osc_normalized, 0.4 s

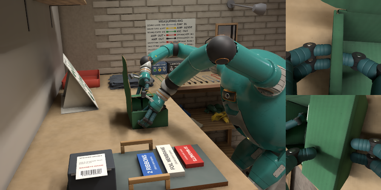R 553 -124 70, 23 72 -65, 24 -69 -68, 48, tips 0 -33 129, 12 32 131, -12 32 131. L 606 113 21, 65 0 -76, 1 -100 0, 5, tips 0 12 128, 12 -9 130, -12 -10 130. Base. Camera 749 1202 455, -14 -95 -27, -99 16 -3

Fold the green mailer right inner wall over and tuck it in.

[0.100, 0.097, -0.047, -0.442, -0.171, -0.195, 0.24, 0.000, 0.000, 0.000, 0.000, 0.000, 0.000, 0.000, 0.000, 0.000, 0.000, 0.000, 0.000, 0.000, 0.000, 0.000, 1.00, 0.000, 0.000, 0.000, 0.000, 0.000, 0.000, 0.000, 0.000, 0.000, 0.000, 0.000, 0.000]
